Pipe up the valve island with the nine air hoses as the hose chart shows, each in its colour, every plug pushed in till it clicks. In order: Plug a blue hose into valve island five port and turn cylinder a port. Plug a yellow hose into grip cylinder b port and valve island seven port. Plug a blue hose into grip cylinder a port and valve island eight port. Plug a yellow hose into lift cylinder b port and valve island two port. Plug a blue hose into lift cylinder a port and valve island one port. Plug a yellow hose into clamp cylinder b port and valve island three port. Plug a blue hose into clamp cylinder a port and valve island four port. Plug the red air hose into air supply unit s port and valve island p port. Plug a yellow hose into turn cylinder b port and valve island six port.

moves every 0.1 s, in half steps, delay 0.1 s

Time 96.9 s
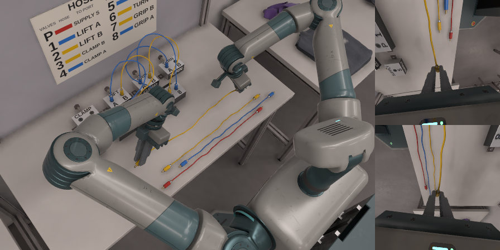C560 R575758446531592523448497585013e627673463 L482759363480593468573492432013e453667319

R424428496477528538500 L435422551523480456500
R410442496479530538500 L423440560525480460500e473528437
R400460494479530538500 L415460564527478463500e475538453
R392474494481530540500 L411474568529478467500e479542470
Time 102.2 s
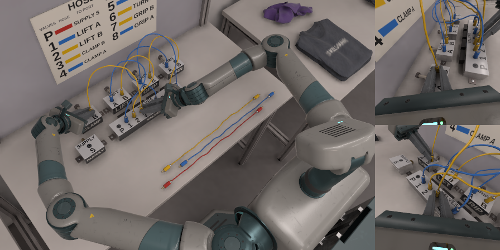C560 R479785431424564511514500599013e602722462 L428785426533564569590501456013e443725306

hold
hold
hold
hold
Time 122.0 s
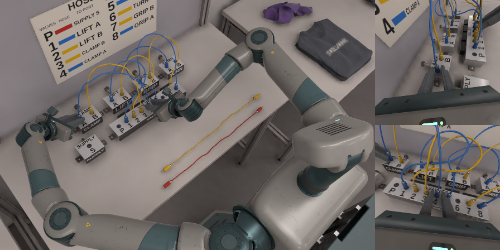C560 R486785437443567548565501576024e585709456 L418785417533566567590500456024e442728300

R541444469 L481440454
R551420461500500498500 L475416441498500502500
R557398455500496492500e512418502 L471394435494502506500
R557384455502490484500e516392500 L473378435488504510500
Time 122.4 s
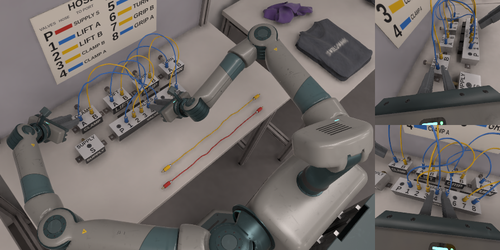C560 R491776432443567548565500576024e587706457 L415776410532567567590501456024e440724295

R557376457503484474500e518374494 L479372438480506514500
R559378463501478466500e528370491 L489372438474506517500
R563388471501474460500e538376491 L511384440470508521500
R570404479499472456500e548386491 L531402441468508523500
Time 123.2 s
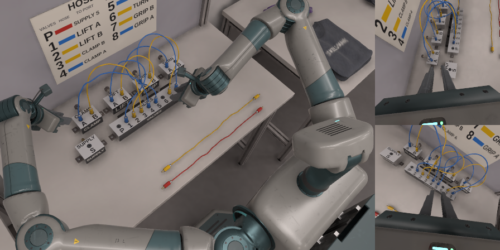C560 R514745425463586536538478590024e601670456 L421745391518589541586506449024e438697284

R608488520501472456500 L603488456467508525500
R608498524501472456500e558480507 L605494456468508523500e506454512
R608506524501472454500e550486507 L605496456466508523500e508452524
R606512524501470454500e544492507 L605498456466508523500
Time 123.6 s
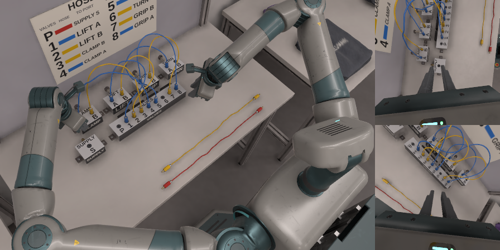C560 R528744428477592533520472594024e609667457 L435744385508596527583508445024e439691283

R608520524501472454500e538500509 L607498458466508523500
R606524524501472454500e532506511 L605500458465508525500
R604530524501472454500e526510511 L605500458465508525500
R602534524501472454500e520514510 L605506458466508523500
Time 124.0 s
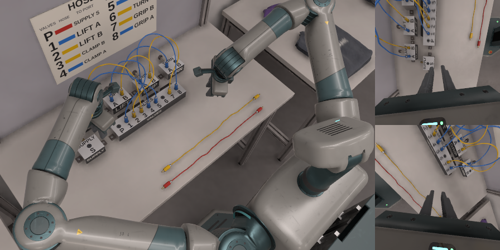C560 R544747432495595531498469595024e616665458 L451744378496600509579509440024e440684288

R600538522501472456500e516518510 L605512458466508523500
R600540522501472456500e514520510 L603520458466508523500
R598544522501472456500e506520508 L601526460466508523500
R596546522501472454500e500526510 L599536460466508523500
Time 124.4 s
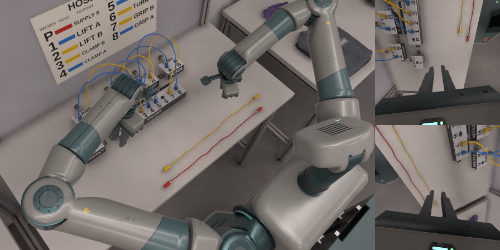C560 R560754436512594532476472593024e619668460 L467746372483598491576508435024e443678299

R596546522501472454500e498528510 L595544462468508523500e542480619
R596546522501470454500e496532510 L591552464467508525500e553472627
R596546522501470456500e496532510 L587558464467508525500e563480633
R596546522501472456500 L585564464468506523500e577480642
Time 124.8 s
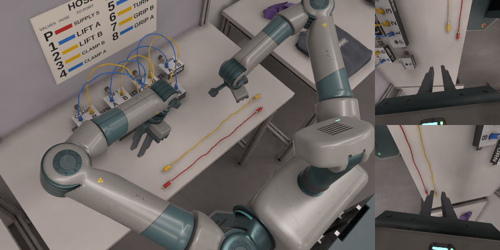C560 R575761439530589536455480587024e620671461 L482753367469592475572506431024e449674316

R602550524501472456500 L587574464468506523500e585496648
R606556526501474458500 L587584464470506521500e591522650
R610564526501476462500 L589594462472506519500
R608572526501480470500 L585602464478506516500
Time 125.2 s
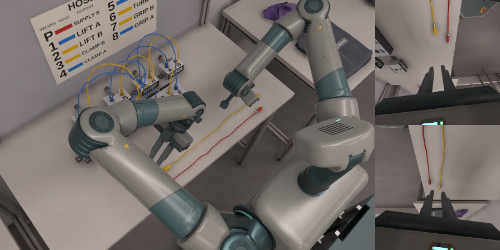C560 R593771444545579542438494578024e621679464 L497767361455580460568502427024e465674345

R594576520500486480500 L573602467486504510500
R576576511500492488500 L557596473492502506500
R550566505 L536578483
R528552499 L520560488
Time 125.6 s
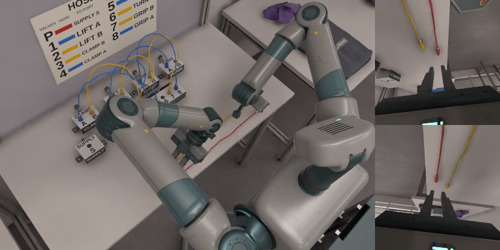C560 R605782447549575545433499574024e625687466 L506781357450574455567500426024e473684357

R512534498 L508538494
hold
hold
hold
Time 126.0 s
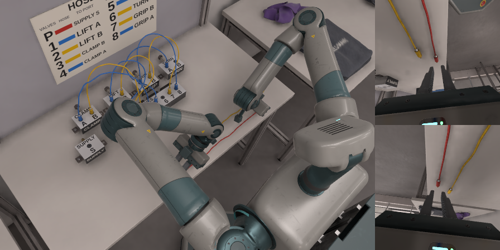C560 R607787448549574545433500574024e626693467 L508787356450574455567500426024e475691361

L500500498
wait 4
R498498496 L498500496
R496498494 L496500494
hold
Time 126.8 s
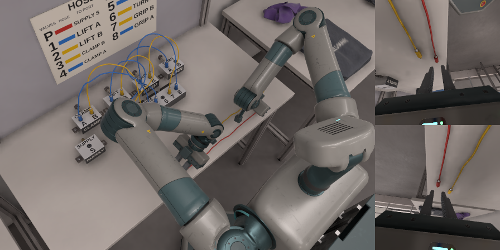C560 R607788448549575545433500574024e626693467 L508788356451574455567500426024e475692361

L498500496
hold
hold
R500510498e492504500 L500512498
R500524496e484512500 L500524498
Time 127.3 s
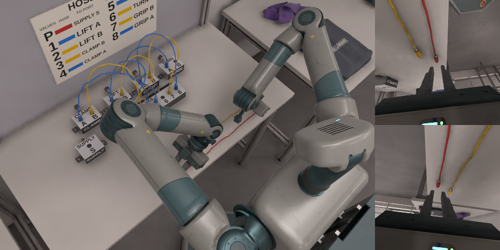C560 R607788447549574545433500574024e625693467 L507788356451574455567500426024e474692360

R500538496e480526500 L500540496
R498546496 L500548496
R500544496 L498546496
R500536496 L498536498
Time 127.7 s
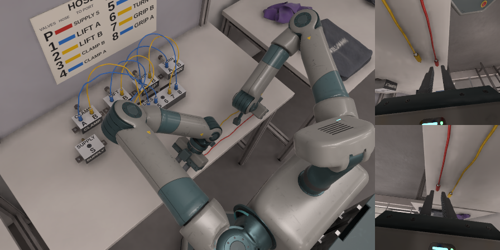C560 R607793447549574545433500574024e623696467 L507793356451574455567500426024e475696361

R500524496 L500522496
hold
L500504496
R500498496500500500476 L500500498500500500476
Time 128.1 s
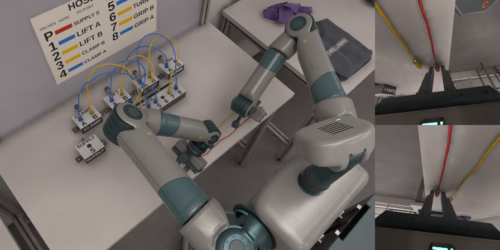C560 R607798447549574545433500574024e621700467 L507798356450574455567500426024e475700362

R500498498 L500500498
hold
R500498498
hold
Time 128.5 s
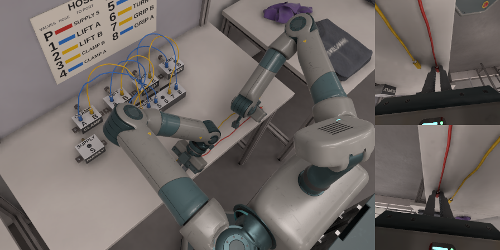C560 R607798447549574545433500574013e621700467 L507798356450574455567500426013e475700362

hold
R496480494 L502486500
R492460490 L506472502
R484430488502500502500 L508448504502500498500
R480406488502502504500 L510430504502500496500e498442490
R476382494500506508500 L506412504504498492500
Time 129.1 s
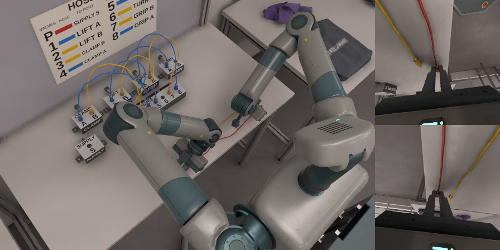C560 R606793446549575545433500574013e622697467 L508795357451574455567500426013e475697362

R476368502500512514500e552398487 L504402502508498486500
R476360504498518522500e580394484 L500394498510496480500
R476360502497522528500e590400478 L498392494513496474500
R476368494497526534500e596416476 L494394492513496466500
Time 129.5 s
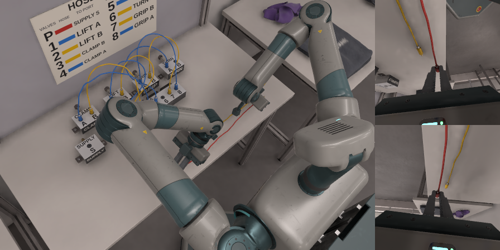C560 R602774446546578543436495577013e628683465 L509780358456579458568499426013e471685356

R472378487497528536500e590432476 L488398492515494462500
R462394481497530538500e572446477 L478400496515492460500
R448410479495530538500e550454479 L468404497515490458500
R432430481495530540500 L454408503513490458500
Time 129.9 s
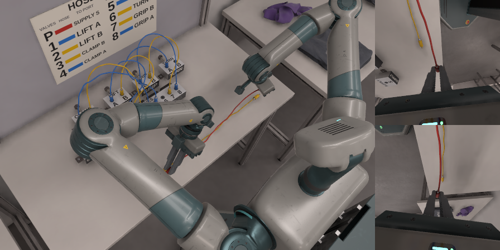C560 R598755445535587535450486586013e643670462 L507764357473589463569491428013e460674337

R416446484495532540500 L440416505513490458500
R402466484497532540500 L424428510515488460500
R390478486497532540500 L414442514515486462500
R384490484497530540500 L406458516517486462500
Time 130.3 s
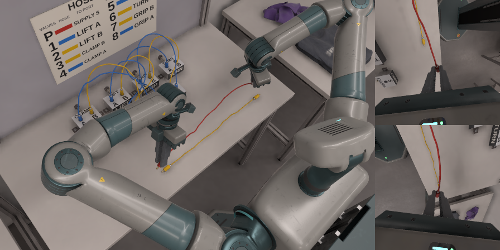C560 R586745443521594528469479593013e646665460 L499751358496595469570480431013e449672314

R378494484497530540500e450494501 L404470516517486464500
R376498482499530542500 L402482518519486466500
R374498478499532542500 L406490518521484470500
R372498473499532542500 L408496522523484472500e483540432
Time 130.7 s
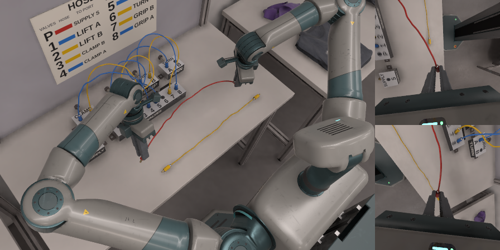C560 R567744441506597524490476597013e639664460 L484745361518596478570472434013e442679296

R369498471501530542500 L413498526525484474500
R365498467501530542500 L419498530528484477500
R361500461503530542500e406500492 L427498535530484481500
R357498457503530544500e398500486 L435498541532484483500
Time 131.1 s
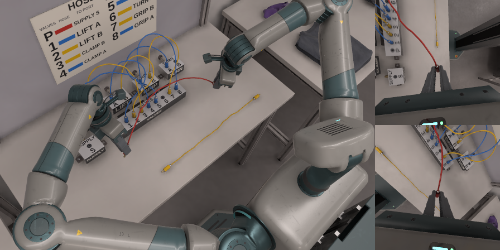C560 R547744436489596525512476596013e627664459 L470745365534594492571469437013e440685285

R355498451503528542500e390502482 L441498545532484485500
R355498449503526542500e384506476 L447498547534486487500
R355498449503526542500e381512472 L451498549538486489500
R355500449505526544500e379518468 L451500549540488491500
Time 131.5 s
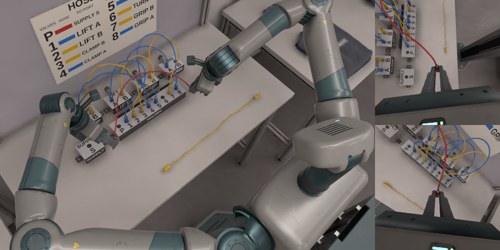C560 R521744429471591530535480592013e606664455 L459745373543589514574474438013e439692278

R357498451505526544500e377522462 L451500549542488493500
R357498451505526544500e375528456 L447502547544490493500
R357498453505526544500e375530448 L443506545544490495500
R357500457507524542500 L437518541542492497500
